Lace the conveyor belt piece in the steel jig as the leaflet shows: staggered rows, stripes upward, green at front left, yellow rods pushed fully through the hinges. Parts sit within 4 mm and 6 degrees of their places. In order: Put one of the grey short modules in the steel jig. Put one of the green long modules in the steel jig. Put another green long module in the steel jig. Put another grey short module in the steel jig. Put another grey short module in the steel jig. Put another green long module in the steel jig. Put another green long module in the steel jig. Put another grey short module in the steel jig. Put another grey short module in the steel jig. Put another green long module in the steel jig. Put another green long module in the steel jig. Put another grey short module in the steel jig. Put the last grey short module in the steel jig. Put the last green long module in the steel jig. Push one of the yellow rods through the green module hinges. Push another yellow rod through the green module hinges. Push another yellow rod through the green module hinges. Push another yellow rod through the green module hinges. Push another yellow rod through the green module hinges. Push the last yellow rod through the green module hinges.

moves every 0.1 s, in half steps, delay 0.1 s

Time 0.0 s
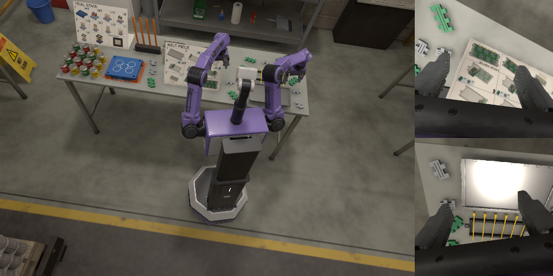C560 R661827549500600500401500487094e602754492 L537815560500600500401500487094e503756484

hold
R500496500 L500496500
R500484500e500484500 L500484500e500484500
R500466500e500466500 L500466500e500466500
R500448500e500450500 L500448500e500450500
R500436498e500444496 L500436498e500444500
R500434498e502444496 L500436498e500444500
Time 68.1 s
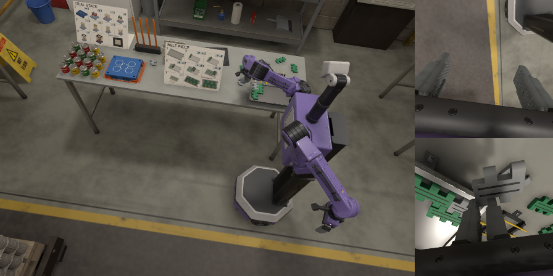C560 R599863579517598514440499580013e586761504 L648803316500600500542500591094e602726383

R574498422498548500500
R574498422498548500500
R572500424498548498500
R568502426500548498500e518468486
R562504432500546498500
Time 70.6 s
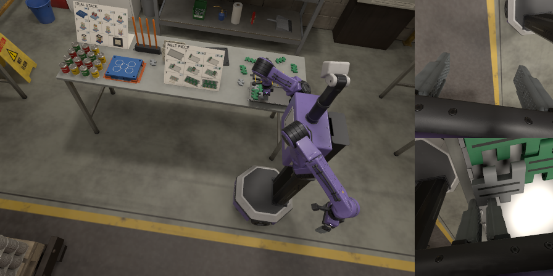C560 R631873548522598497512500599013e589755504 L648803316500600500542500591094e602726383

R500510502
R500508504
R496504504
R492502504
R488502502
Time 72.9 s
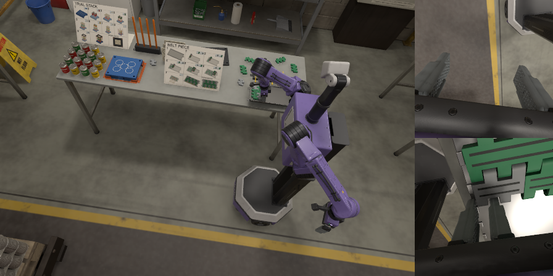C560 R628877549522598497512500599019e588758506 L648803316500600500542500591094e602726383

R516432512500514502500e516464474
R532430522502526504500e518466496
R542448532502538504500e518476530
R548470540502544504500e516488554
R554488546502548506500e516498576
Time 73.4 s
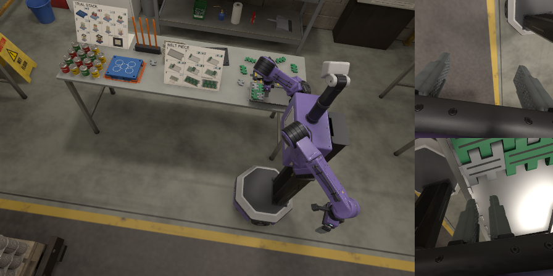C560 R632865551519598496524499597019e591751503 L648803316500600500542500591094e602726383

R562496552504548506500
R570498556504548506500
R576498558504548504500
R582498556504548504500
R586500554504548504500e542516592
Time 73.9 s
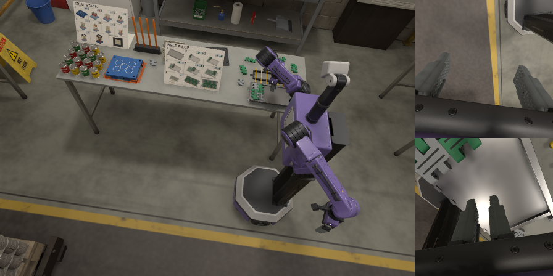C560 R644864562513599492556500583019e596752522 L648803316500600500542500591094e602726383

R588500548506548504500e546516586
R590500542506546504500e550518582
R592500534506546502500
R594500528506546502500
R598500522508548502500
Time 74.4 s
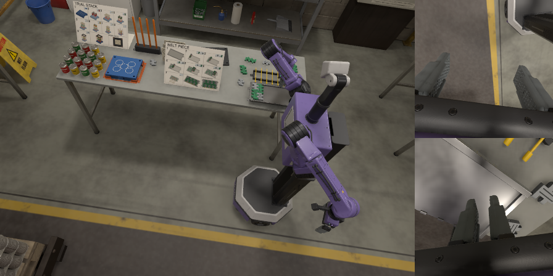C560 R663864572506599491581500558019e606755541 L648803316500600500542500591094e602726383

R600500515508548502500
R598502512508548502500e564520556
R594504508506548502500
R584508506506548502500
R574514506506546500500
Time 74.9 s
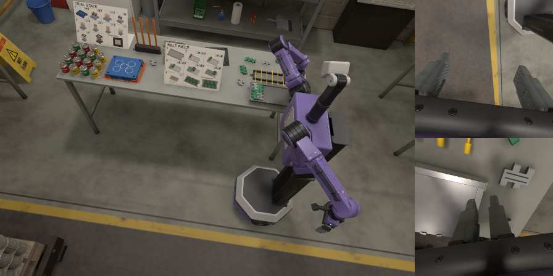C560 R684864576502600495597500526019e620758554 L648803316500600500542500591094e602726383

R568528506508544500500
R562540506508542500500
R544546504506536500500
R524544502504526498500
R508530500502516498500
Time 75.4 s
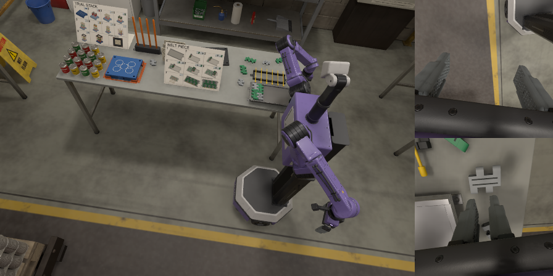C560 R698871577500600499600500492019e635765563 L648803316500600500542500591094e602726383

hold
hold
R500500500
hold
hold
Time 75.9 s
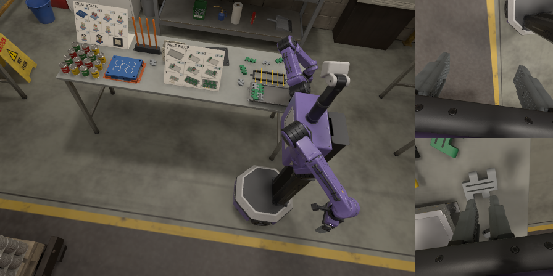C560 R699874577501600500599499487019e635766563 L648803316500600500542500591094e602726383

hold
R500516492
R500532484
R502544478
R502546482
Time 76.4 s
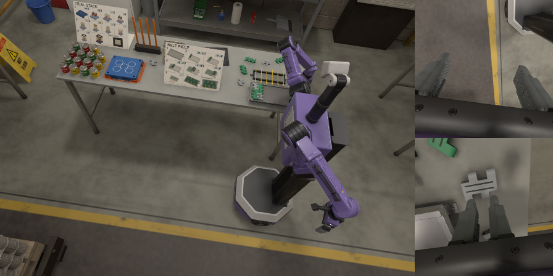C560 R699876576501600500599499487019e636766564 L648803316500600500542500591094e602726383

R502542486
R500536492
R500532496
R500528498
R500520498
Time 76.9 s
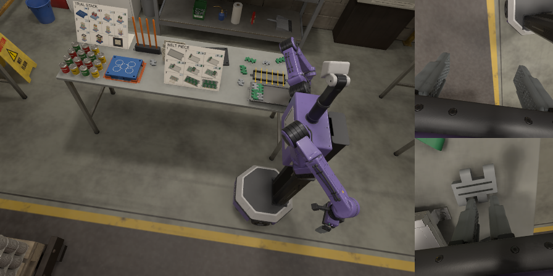C560 R699885574501600500599499487019e640770566 L648803316500600500542500591094e602726383

R500510500
hold
hold
R500500500502500502481
hold
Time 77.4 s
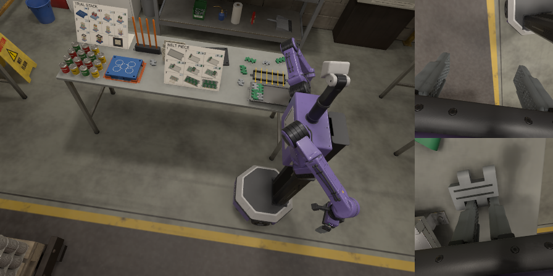C560 R699887574501600500599499487019e642771566 L648803316500600500542500591094e602726383

hold
R500500500500500500500
hold
hold
R500478500
R500454500500496500500
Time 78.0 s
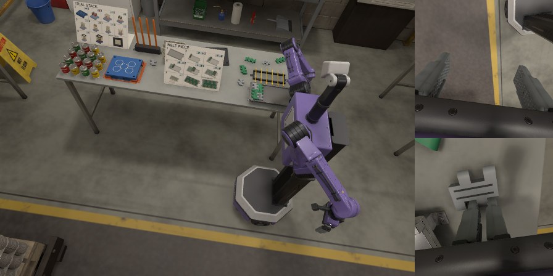C560 R699887574500600500599500487013e642771566 L648803316500600500542500591094e602726383

R500430500500484500500
R498422498500470500500e458472482
R494420500500460500500
R486422500498456500500
R470436502498454500500
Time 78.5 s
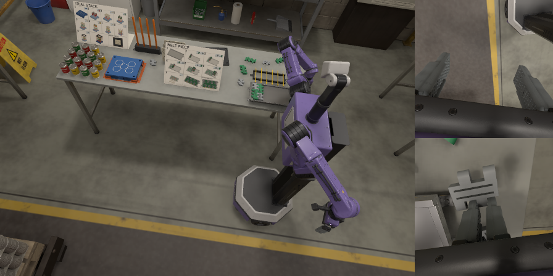C560 R699874574500600501600500501013e635766563 L648803316500600500542500591094e602726383

R458450502498452500500
R444468502500452500500
R436478502500452500500
R426488504500454500500
R420494504498454502500
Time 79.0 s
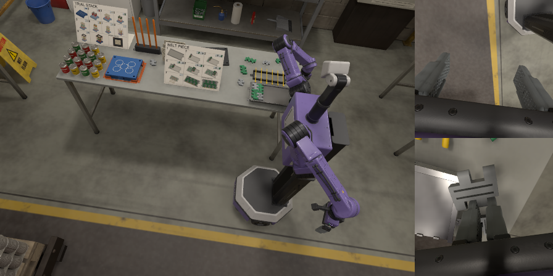C560 R689864574501600500592499538013e622758555 L648803316500600500542500591094e602726383

R414498504498454502500e444482456
R412498504500452502500e446486454
R410498504500452500500
R410498504500452500500
R410498504500454500500
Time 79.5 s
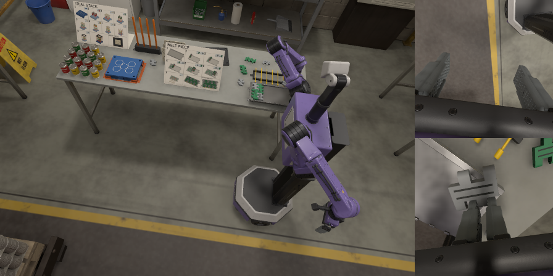C560 R672863575500600500576500565013e613755547 L648803316500600500542500591094e602726383

R412500504500454502500
R414500506500454502500e462492452
R416502504500452500500
R424504504500452500500
R430508502500454500500
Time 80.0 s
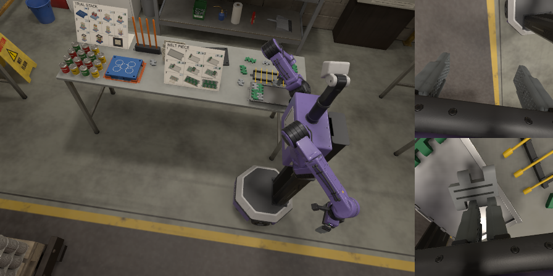C560 R654863576500600500550499587013e604753536 L648803316500600500542500591094e602726383

R440520504498456502500
R448530502498458500500
R464538502500466500500e488520504
R480536502500474500500e492520510
R494524500e496514510
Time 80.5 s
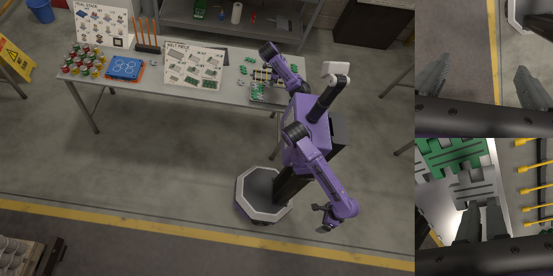C560 R641868577501600500519500598013e600754532 L648803316500600500542500591094e602726383

hold
hold
hold
R500500500
hold
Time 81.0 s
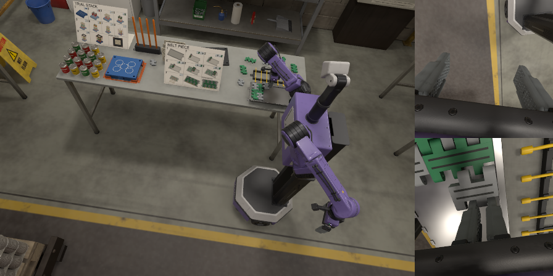C560 R640871577500600500514500599013e600756534 L648803316500600500542500591094e602726383

R502502500
R506502500
R510504498
R512506498
R512508496
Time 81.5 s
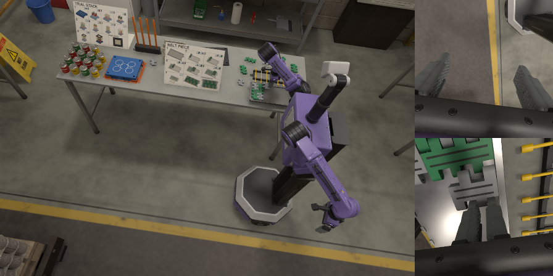C560 R641871576500600500514500599013e600756535 L648803316500600500542500591094e602726383

R512508498
R512508498
R510510498
R506512498
R502512500
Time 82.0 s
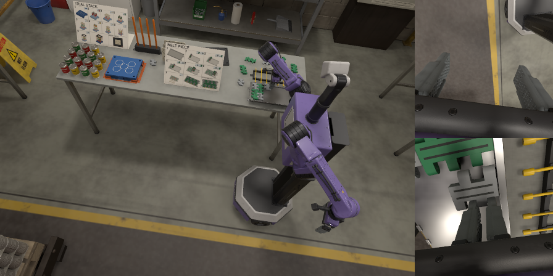C560 R644874576500600500514500599013e602757537 L648803316500600500542500591094e602726383

R500512502
R500508506
R498506506
R494502506
R490502504
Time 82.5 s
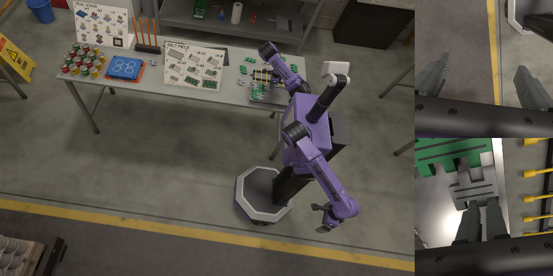C560 R644875577500600499514501599013e602758539 L648803316500600500542500591094e602726383

R488502504502500500500
R486504504
R486506504
R488506504
R494508502
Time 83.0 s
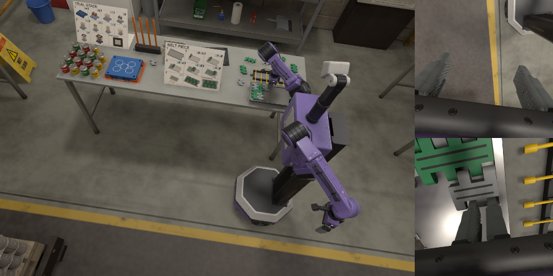C560 R641876577500600500513500599013e601758538 L648803316500600500542500591094e602726383

R498508502
hold
hold
hold
R500500502500500500510
R500500502500500500507
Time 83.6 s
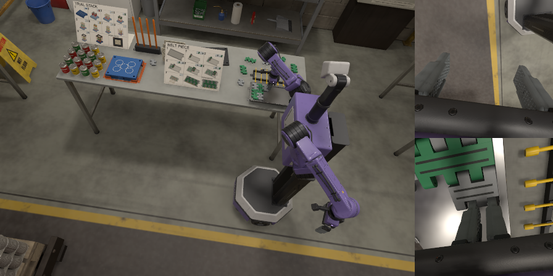C560 R641877577500600500513500599013e601759538 L648803316500600500542500591094e602726383

hold
hold
hold
hold
R500476498e494490484
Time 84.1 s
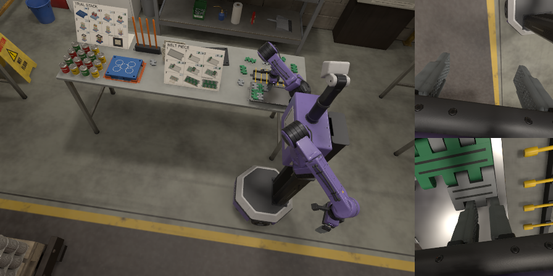C560 R641877577500600500513500599020e601759538 L648803316500600500542500591094e602726383

R504450500500502500500e494478472
R522430510500512500500e500470474
R544426518500522500500e512472492
R576446534500532500500e530488528
R602470545500536500500e548506560
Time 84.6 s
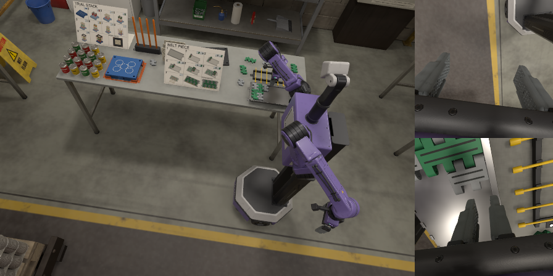C560 R645866579500600500521499598020e601755535 L648803316500600500542500591094e602726383

R620490555498538500500e560522580
R626498557498538500500e568530584
R628500557500536500500e574536582
R628500555502536500500e578538576
R626500555502536500500
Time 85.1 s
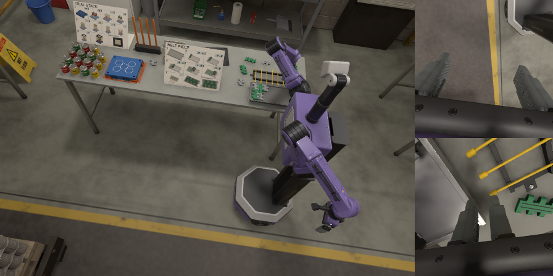C560 R672864592500600499549501587020e617760553 L648803316500600500542500591094e602726383

R624506555502536500500
R614522551502536498500
R598540544502536498500
R564552530502530498500
R534552516502522500500
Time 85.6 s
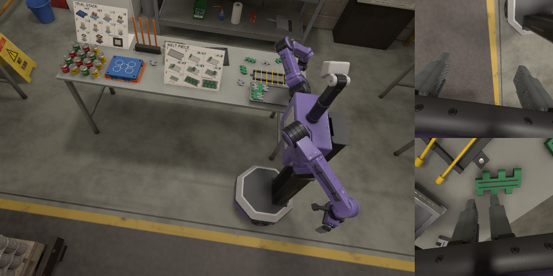C560 R694868601500600500568501573020e632767563 L648803316500600500542500591094e602726383

R510538506502512500500
hold
hold
hold
hold
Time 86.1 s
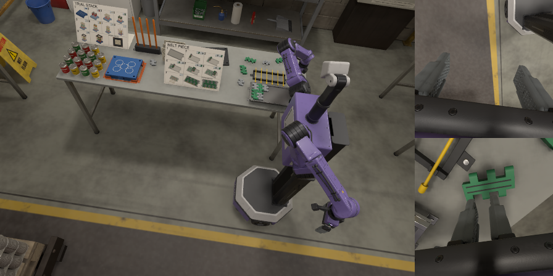C560 R697874603500600500573500568020e638772566 L648803316500600500542500591094e602726383

R506516496
R514532490
R518544486
R518544486
R512542490
R506536494
